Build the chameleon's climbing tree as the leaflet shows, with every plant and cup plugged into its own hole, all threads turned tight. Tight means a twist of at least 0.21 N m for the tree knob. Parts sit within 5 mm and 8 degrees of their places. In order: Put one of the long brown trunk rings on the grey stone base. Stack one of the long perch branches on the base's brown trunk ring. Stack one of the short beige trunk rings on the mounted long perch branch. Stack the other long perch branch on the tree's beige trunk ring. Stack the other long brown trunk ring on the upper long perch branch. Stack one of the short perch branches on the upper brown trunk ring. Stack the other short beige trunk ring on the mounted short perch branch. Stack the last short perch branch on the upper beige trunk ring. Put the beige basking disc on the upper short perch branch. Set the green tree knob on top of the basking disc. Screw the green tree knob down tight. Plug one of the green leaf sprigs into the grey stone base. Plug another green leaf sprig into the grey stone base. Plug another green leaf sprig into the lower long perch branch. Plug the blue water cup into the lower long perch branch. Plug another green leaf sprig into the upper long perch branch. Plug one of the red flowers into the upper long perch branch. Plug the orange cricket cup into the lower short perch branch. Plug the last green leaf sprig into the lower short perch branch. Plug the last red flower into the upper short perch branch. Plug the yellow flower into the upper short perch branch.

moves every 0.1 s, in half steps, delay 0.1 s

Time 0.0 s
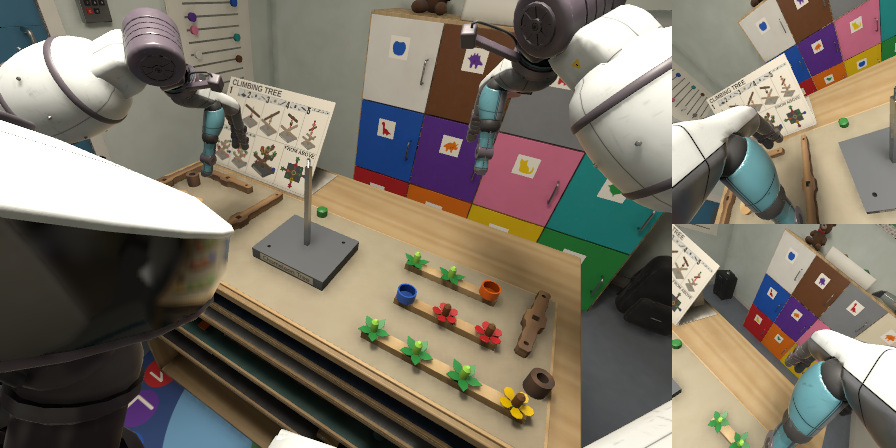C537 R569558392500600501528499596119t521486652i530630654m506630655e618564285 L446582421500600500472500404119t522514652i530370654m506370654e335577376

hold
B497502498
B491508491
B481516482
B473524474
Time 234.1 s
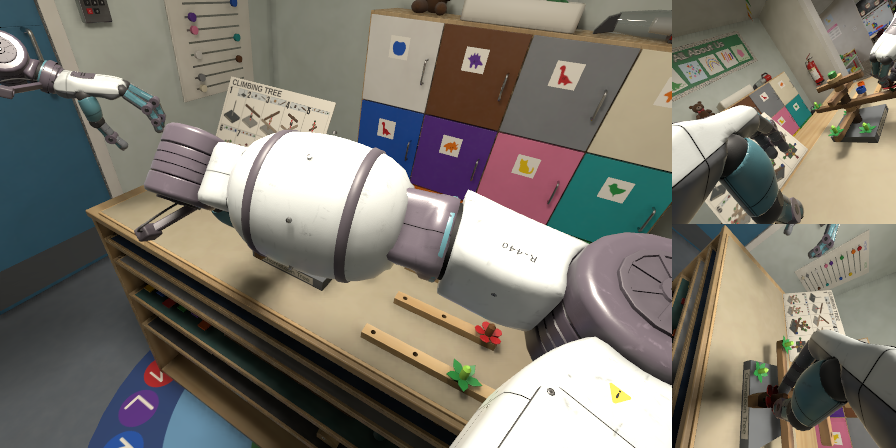C537 R471598376546586522462497592000t522544652i524572654m509555579e559551289 L391582441540591513414542471074t522489653i534395655m509395655e283575343

hold
R500506500
R500512500t501505499i501495499m500501500
R500514500t500502500i500498500m500501500
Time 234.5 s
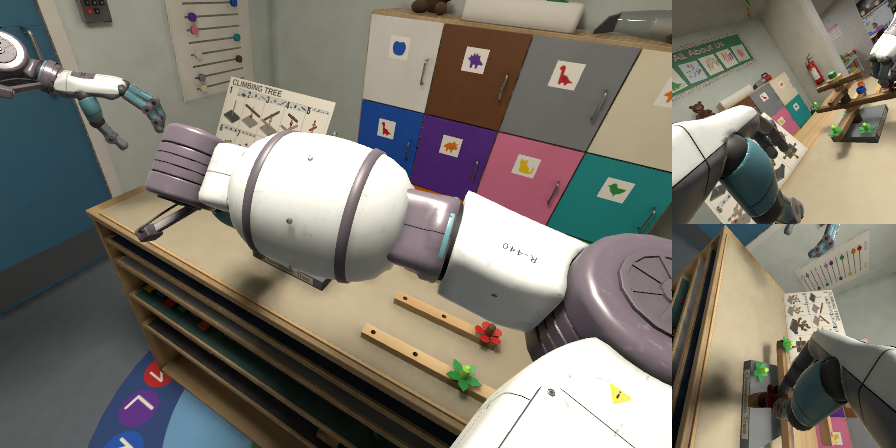C537 R471598376546586522462497592000t522544652i524572654m509555579e559551289 L391582441540591513414542471074t522489653i534395655m509395655e283575343

R500512500t500499500i500501500m500499500
Rm500499500
Rt500499500
Ri500501500
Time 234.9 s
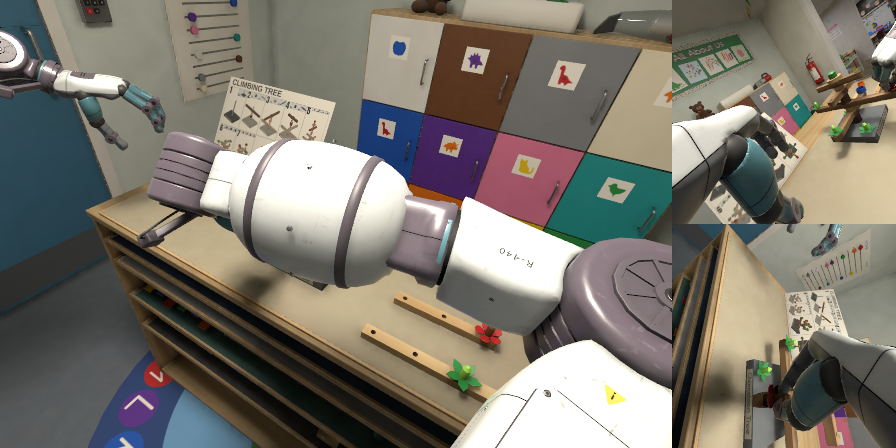C537 R471600376546586522462497593001t521543653i524573655m509555579e559553289 L391582441540591513414542471074t522489653i534395655m509395655e283575343

Rt501497500i500503500
Rt501493500i499508500m500500502
Rt501492500i499509500m500499505
Rt500495500i499509500m500500510
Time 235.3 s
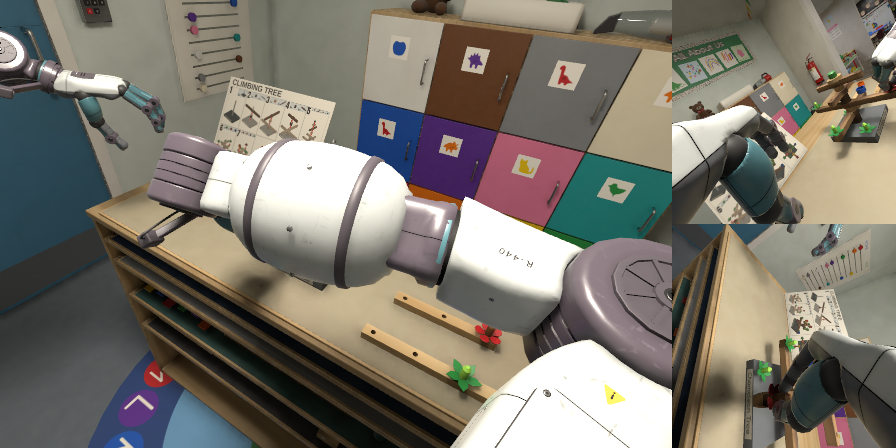C537 R471601376546586522462497592005t522540653i524576654m509555579e559553289 L391582441540591513414542471074t522489653i534395655m509395655e283575343

Ri499506500m500500509
R492488497i499505500m500500505
R483466492t499497500m499500503
R490450485500504502500t499494500i499503500m499500503
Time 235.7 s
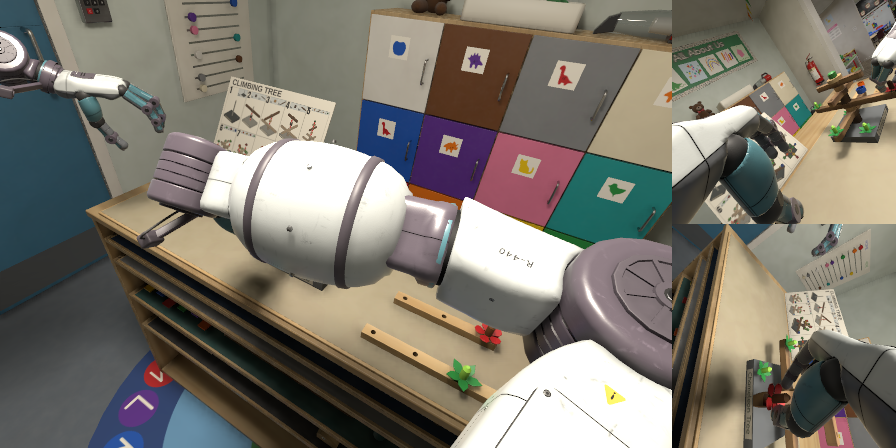C537 R470600376546586521462497593015t522535653i523585654m509554589e559552289 L391582441540591513414542471074t522489653i534395655m509395655e283575343

R511450477500508502500t499491500i499505500
R547470475498514504500t500489500i499508500m500500503
R583500475497518506500
R607522477497520508500m500500501e554522429
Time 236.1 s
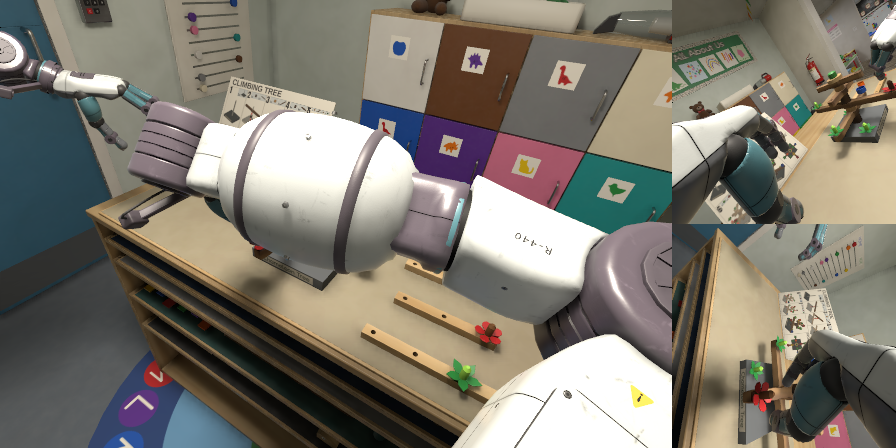C537 R472591372546587519467497594025t521526653i522590654m508554592e560548286 L391582441540591513414542471074t522489653i534395655m509395655e283575343

R613526480497522506500e554524425
R611524480497522506500e548522425
R607526479497520506500
R608522484497520506500
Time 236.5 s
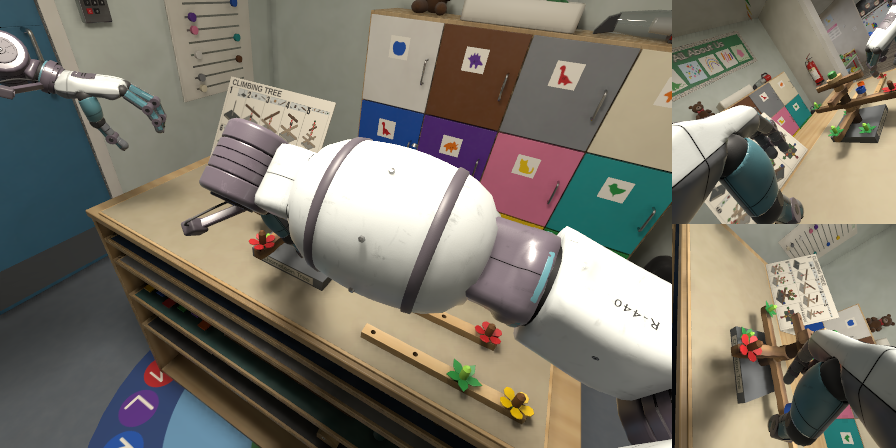C537 R495596367543590510482497598032t521522653i521594654m508554593e572553271 L391582441540591513414542471074t522489653i534395655m509395655e283575343

R610524488497522506500
R612526492499522506500
R613524498499522506500
R612526502499522506500e520518446
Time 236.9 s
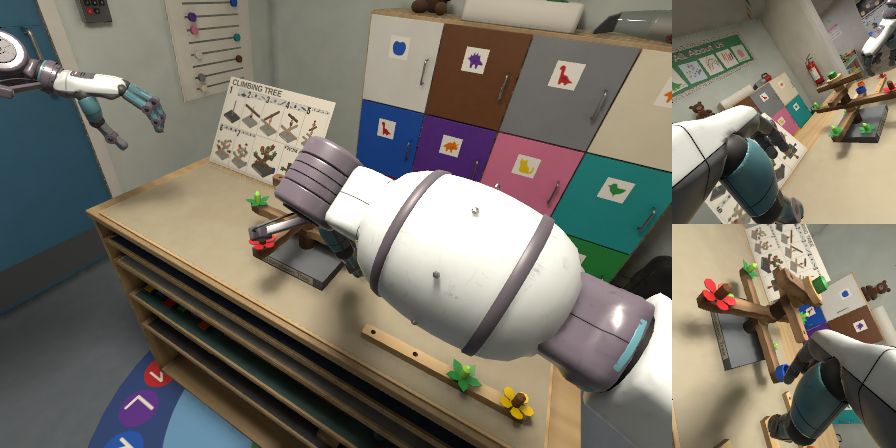C537 R521602364539592502499498600032t521522653i521594654m508554593e581561253 L391582441540591513414542471074t522489653i534395655m509395655e283575343

R612524508499522506500
R611524512499522506500
R611524516501522506500
R610526522502520504500
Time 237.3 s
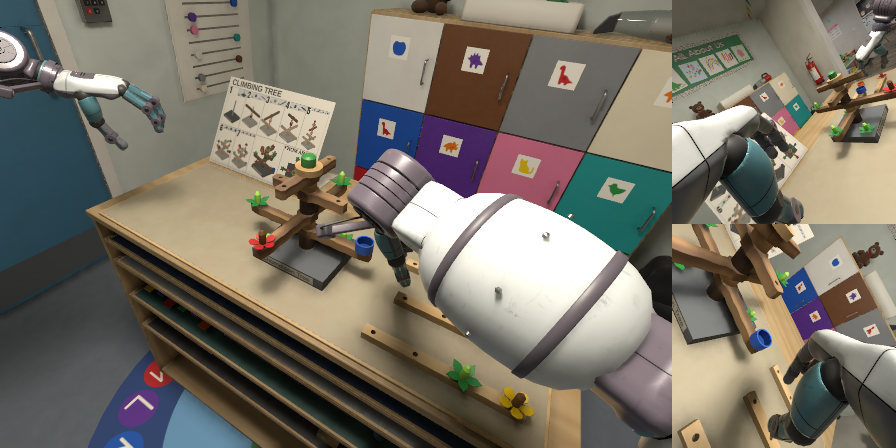C537 R541606365535594496513499599032t521522653i521594654m508554593e583564246 L391582441540591513414542471074t522489653i534395655m509395655e283575343

R610526526502520504500
R608524528501520506500
R607524530501522506500
R605522530504522504500e499508506
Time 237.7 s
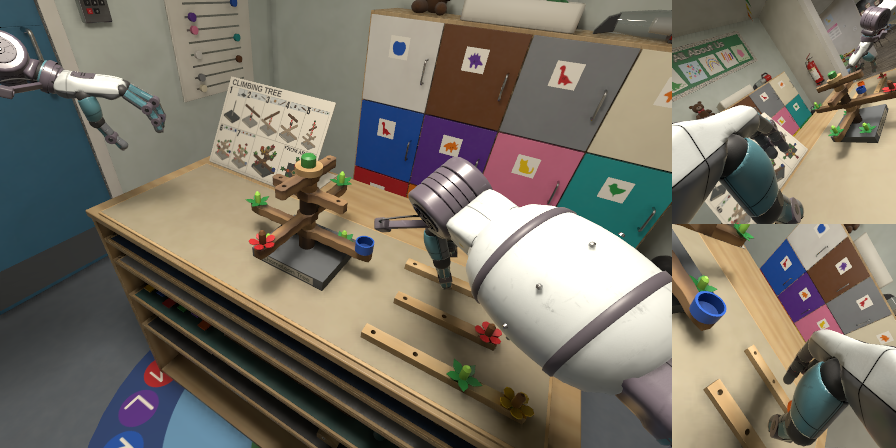C537 R564612370529595491528500596032t521522653i521594654m508554593e585568243 L391582441540591513414542471074t522489653i534395655m509395655e283575343

R601524529504520504500
R586520525504516502500
R562516519502512502500
R535508512
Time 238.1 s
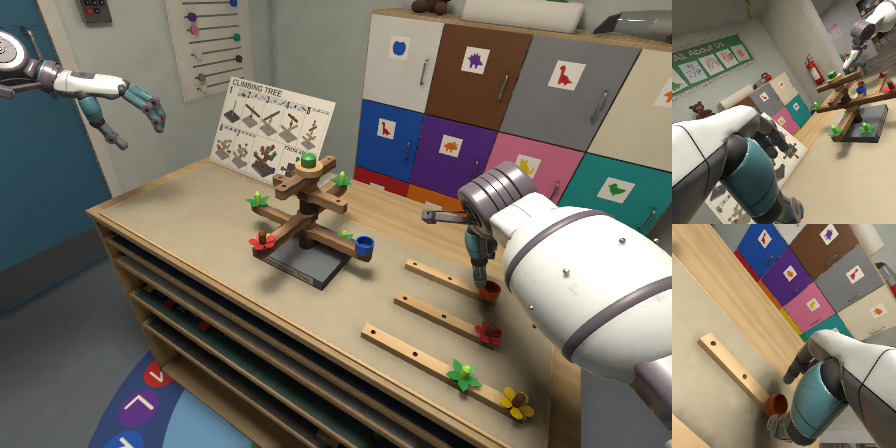C537 R585616376524596489542500591032t521522653i521594654m508554593e584570245 L391582441540591513414542471074t522489653i534395655m509395655e283575343

hold
hold
hold
R502502500
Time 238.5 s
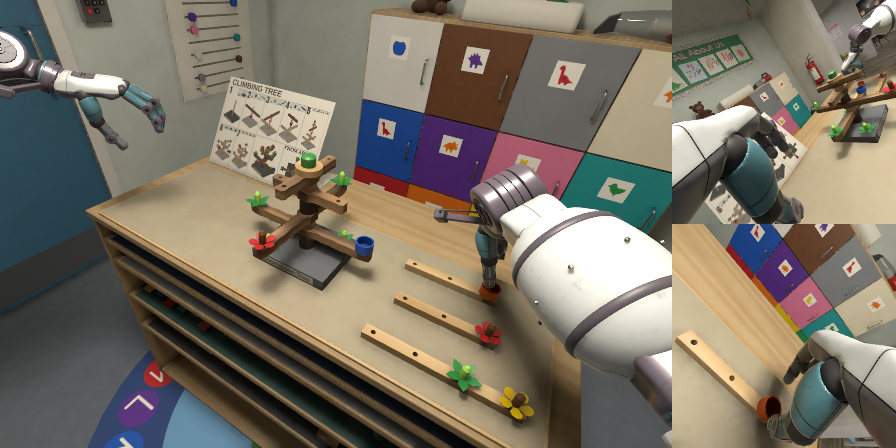C537 R589617377523597489544500590032t521522653i521594654m508554593e584571246 L391582441540591513414542471074t522489653i534395655m509395655e283575343

R506520497
R511536495
R511544493
R511538495t500502500i500499500
